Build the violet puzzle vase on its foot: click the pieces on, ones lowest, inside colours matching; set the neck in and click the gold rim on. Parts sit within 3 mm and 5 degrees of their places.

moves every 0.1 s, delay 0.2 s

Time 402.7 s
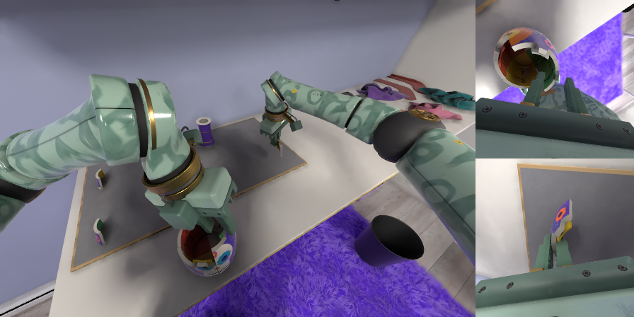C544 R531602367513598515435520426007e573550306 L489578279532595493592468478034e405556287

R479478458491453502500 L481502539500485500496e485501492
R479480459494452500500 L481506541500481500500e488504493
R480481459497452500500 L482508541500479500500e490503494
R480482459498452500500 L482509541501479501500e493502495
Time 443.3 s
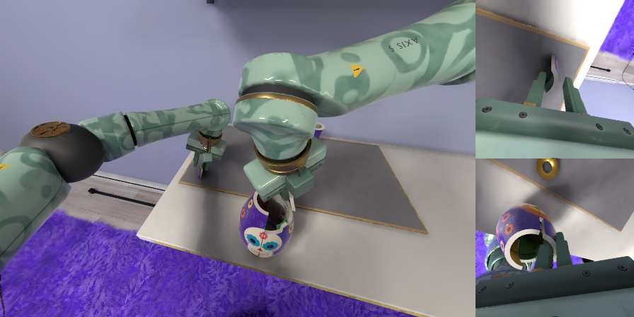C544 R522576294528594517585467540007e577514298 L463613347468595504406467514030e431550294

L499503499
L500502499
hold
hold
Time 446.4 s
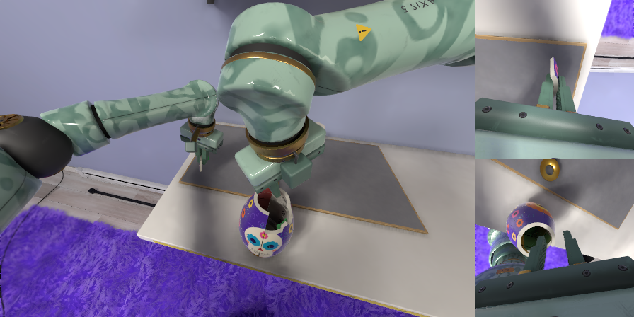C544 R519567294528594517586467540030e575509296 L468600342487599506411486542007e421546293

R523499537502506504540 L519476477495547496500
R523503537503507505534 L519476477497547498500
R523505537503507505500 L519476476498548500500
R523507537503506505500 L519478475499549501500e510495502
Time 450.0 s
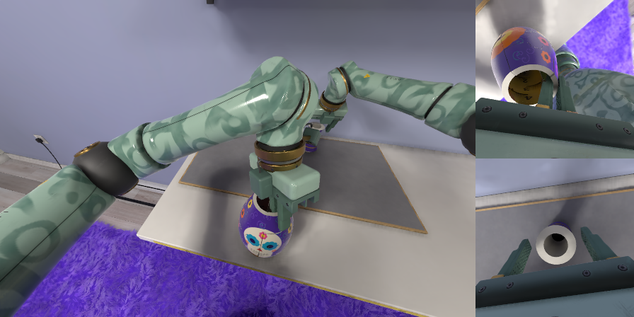C544 R571597382504594534599500487084e597541296 L517580281513595471542468415007e443558293

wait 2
R500501500
R500501500500500500460
R500501500500500500460 L500506499
R500500500500500500460 L501508499
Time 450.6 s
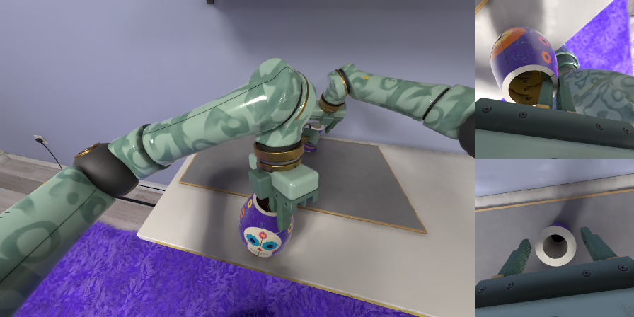C544 R571597382505594534599500487084e597542297 L516580281514595471542468415007e443558293

R500500500500500500460 L500509499
R500501500500500500490 L500508499
R500501500500500500490 L500505500
R500500499500500500490 L500502500
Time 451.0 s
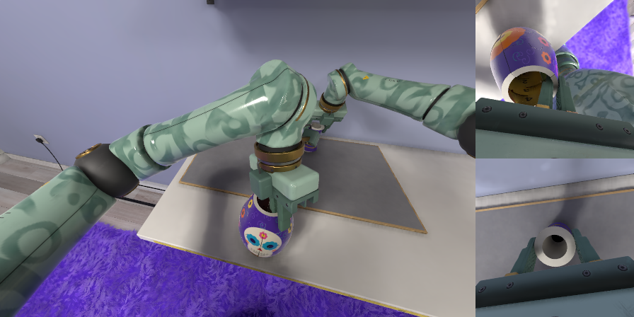C544 R571597382505594534599500487057e597542297 L517581281514595470542467415007e443559293

hold
L500501499
hold
hold
R499501500
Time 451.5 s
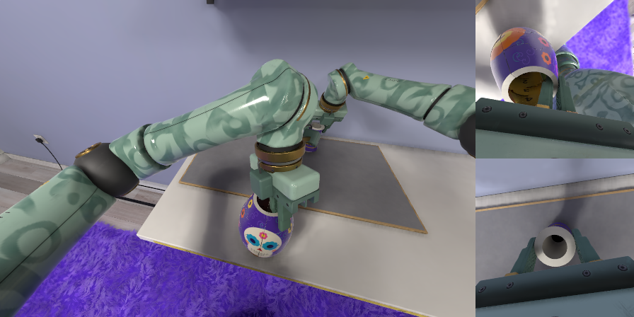C544 R571597382504594534599500487057e597541296 L517581281513595471542468415007e444558293

hold
L499501499500500500523
hold
L500501500
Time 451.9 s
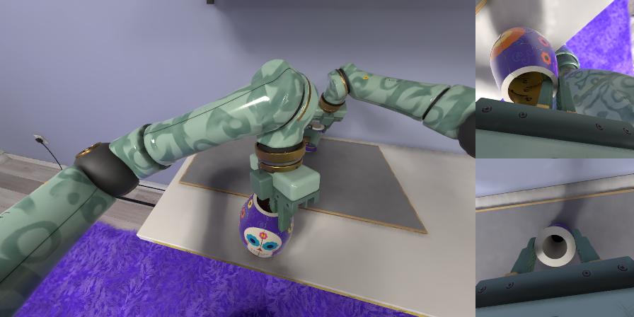C544 R571597382505594534599500487057e597542297 L517581281513595471542468415007e444558293

hold
R500496499 L500497501
R500489499 L498490502
R499479494501499500500 L497482505
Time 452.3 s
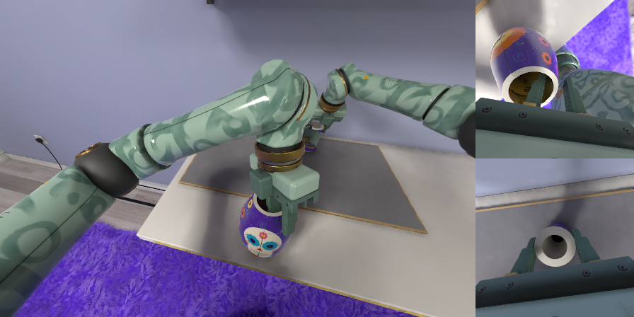C544 R571597382504594534599500487057e597542296 L517581281513595470542468415030e444558293

R496470483500498500500 L496476507
R493464470500496500500 L494475506e498476502
R489463457500493500500 L491479504501500501500
R485465448499490500500 L485484502502500501500
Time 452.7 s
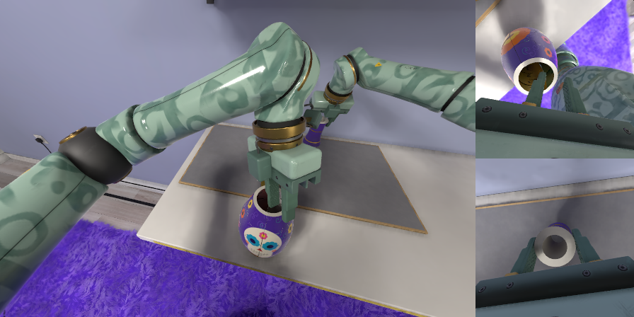C544 R570586377504594535599500489057e600537294 L515572284513595471542468415030e443551294

R483466445498488500500 L476489500504500502500e477478500
R481469443498487500500 L470494498505500502500e470478499
R479471443499487501500 L468499495505500502500
R478473443499487501500 L468502494505500503500
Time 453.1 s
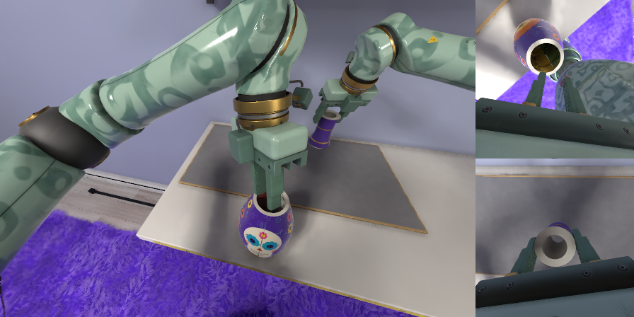C544 R563570355499594535600500505057e611529283 L507565285511596475543472414030e437543294

R477474442499487500500 L468504493505500503500
R475477442499487500500 L468506493505500503500
R472478443499487500500 L468506494505500503500e469487491
R470480443499487500500 L468506494505500503500e469485489
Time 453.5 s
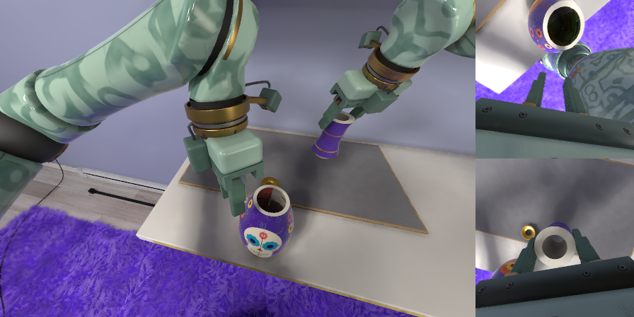C544 R554558330492593535597500524057e618525274 L493565282509598483544481412030e423539293

R468482444499487500500 L468506494505500503500e471491489
R464485445498487500500 L468507494505500503500
R461489447499487500500e478475510 L468506494505500503500
R459493452499487500500e474474513 L469505495505500503500e472488484
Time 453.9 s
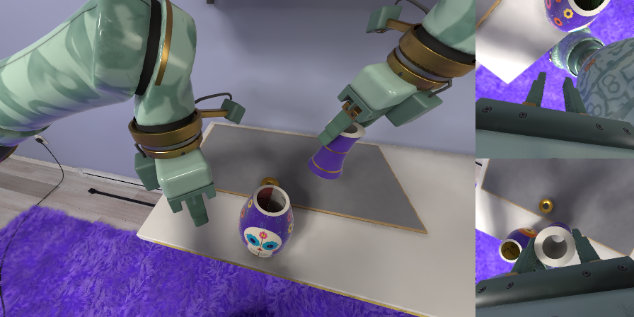C544 R540549306486593533591499542057e617520272 L479567280505599491545490411030e410536289

R460497460499488500500 L473504495505500503500e475486484
R465501470499491500500 L479503497504500502500e481491487
R474503481499494501500 L485503499502500502500
R485502489499496501500 L491502499
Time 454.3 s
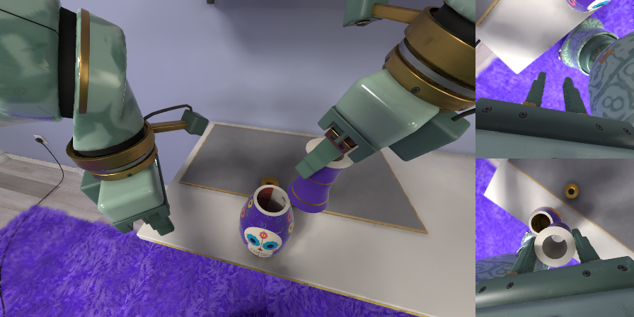C544 R523546287481594529582499557057e607509278 L467569278501600499545498411030e398534283

R494501495
hold
hold
hold
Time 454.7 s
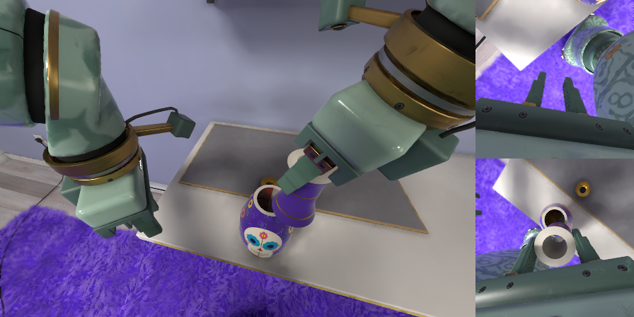C544 R517546283479594528579500561057e600506282 L463569277500600500545500411030e394533280

R497503503
R493505508
R489506513
R487507516
R489507513
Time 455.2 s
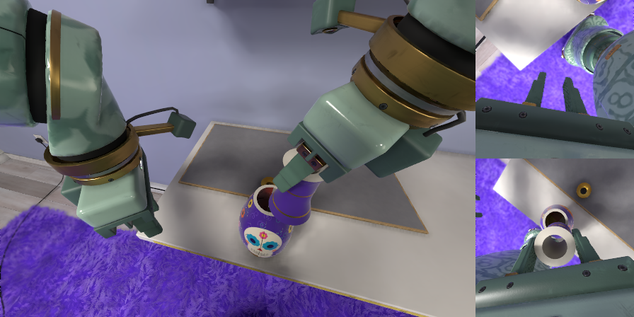C544 R516547285479594527579500561057e598507283 L463569277500600500545500411030e394533280

R492505508
R496504504
R499505501
R500507499
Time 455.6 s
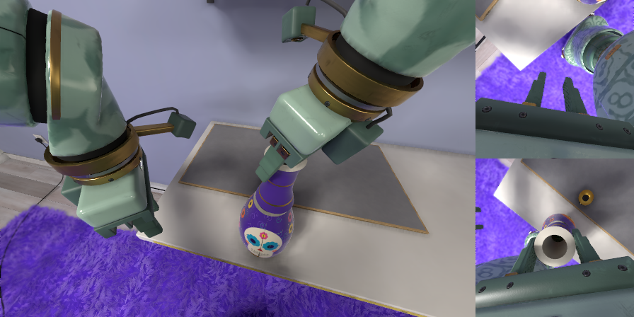C544 R511550290479594527579500561057e594507287 L463569277500600500545500411030e394533280

R500507499
hold
hold
hold
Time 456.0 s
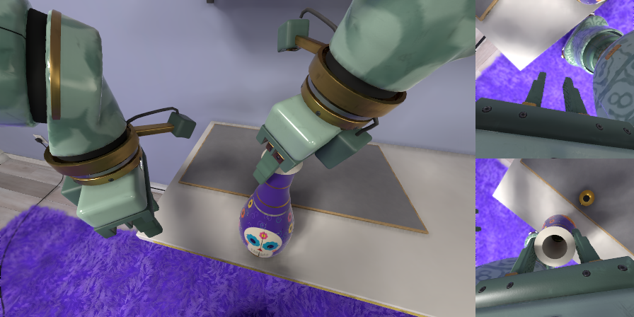C544 R511552291479594528579500561057e594508287 L463569277500600500545500411030e394533280

hold
R501503499
R500505499
R500505500
R500504500
R500504499
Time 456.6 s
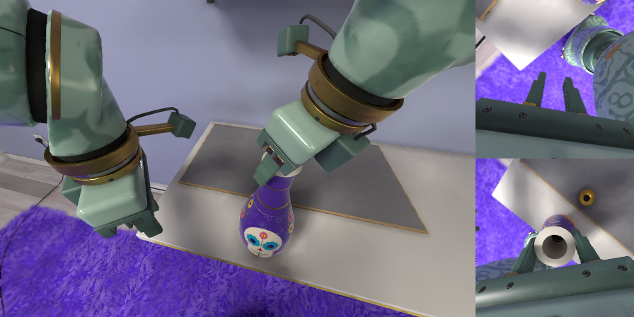C544 R511553290479594528579500561057e594509288 L463569277500600500545500411030e394533280

hold
R500504500500500500500
hold
R500501499
hold
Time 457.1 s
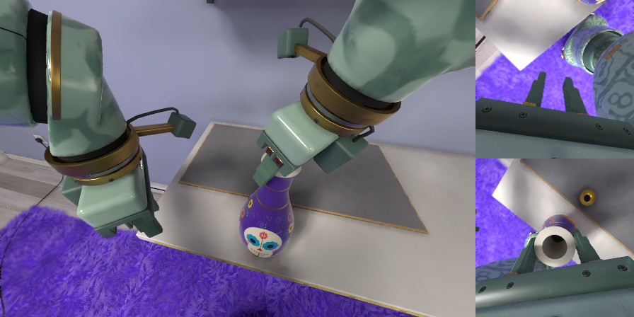C544 R511554291478594528579500561057e594509288 L463569277500600500545500411030e394533280

hold
hold
R500501500500500500527
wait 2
R500501499
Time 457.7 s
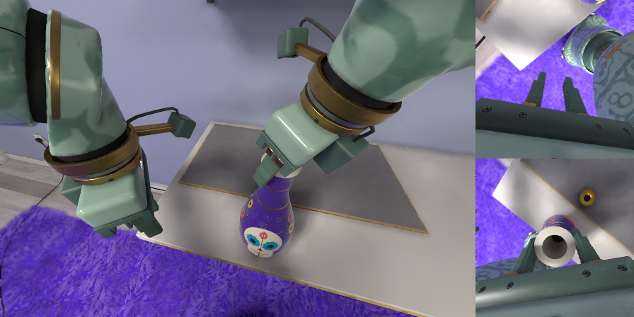C544 R511554291479594528579500561068e594509288 L463569277500600500545500411030e394533280

hold
R496499504
R491497511
R487494518
R484490522
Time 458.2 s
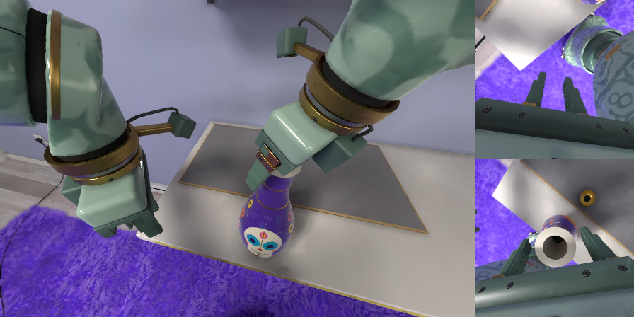C544 R510553291479594527579500561084e594509288 L463569277500600500545500411030e394533280

R485489527500498500500
R490490533499495499500
R509504534497490497500
R530521530495484496500
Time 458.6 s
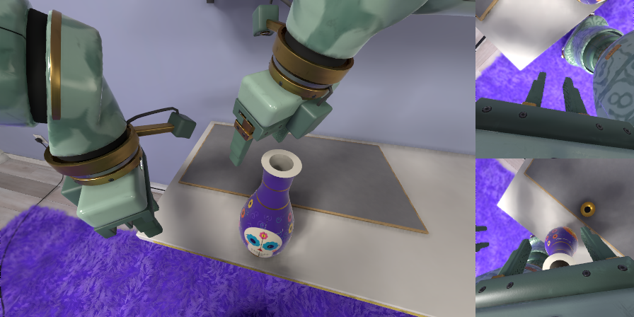C544 R504549301479594527579500562084e588508290 L463569277500600500545500411030e394533280

R541534524495482495500
R540543518495481494500
R533550514496481493500
R525554514496481492500
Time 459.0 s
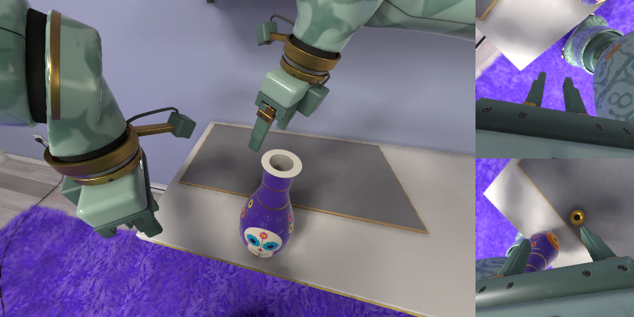C544 R514556315480597516564500577084e595515290 L463569277500600500545500411030e394533280

R516557516496481492500
R507557518497481492500
R499553517498482492500
R493545516499485493500
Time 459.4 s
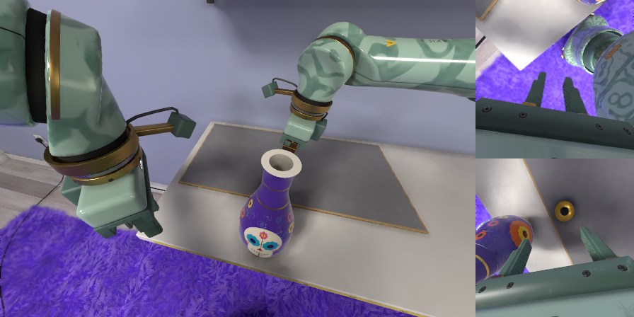C544 R525579322488599504539501592084e599525292 L463569277500600500545500411030e394533280

R492533512500489495500
R493522508501492497500
R495511504
hold
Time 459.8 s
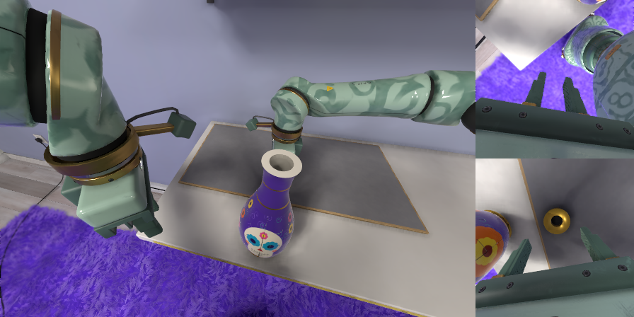C544 R524599329499600500517501599084e590532299 L463569277500600500545500411030e394533280

R499501500500500500500
hold
hold
R501508499e499498500
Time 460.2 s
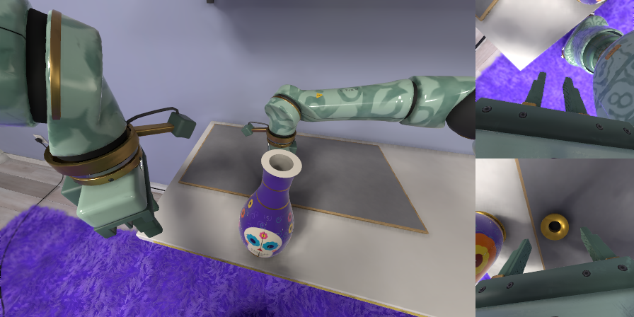C544 R523602330500600500513500599084e588534300 L463569277500600500545500411030e394533280

R502517499
R501521499
R501522500
R500519500
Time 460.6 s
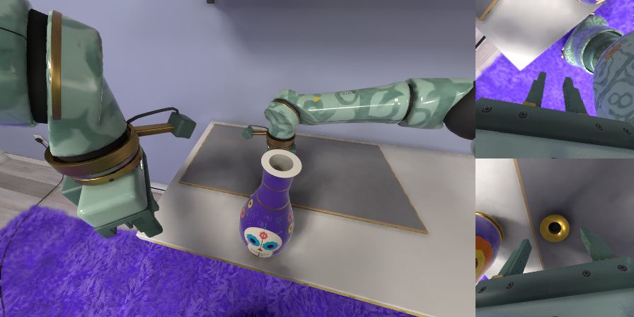C544 R523606330500600500513500599084e588535301 L463569277500600500545500411030e394533280

R500515499
R500510499
R500507499
hold
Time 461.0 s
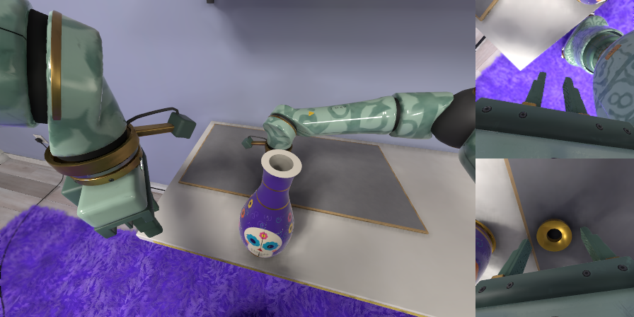C544 R523614330500600500513500599084e587539301 L463569277500600500545500411030e394533280

hold
R500500500500500500460
R500501500500500500460
R500501500500500500460
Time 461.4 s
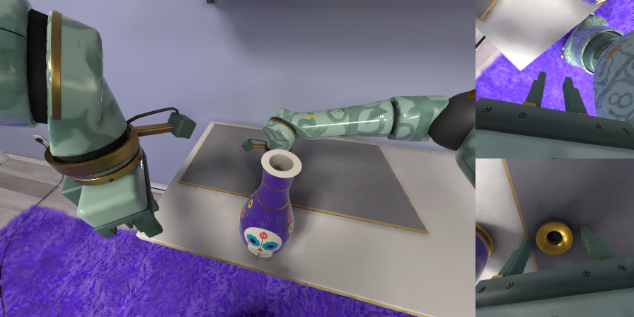C544 R523615330500600500513500599084e587540301 L463569277500600500545500411030e394533280

R500501499500500500460
R500501499501500500490
R500501500501500500490
R500501500500500500490
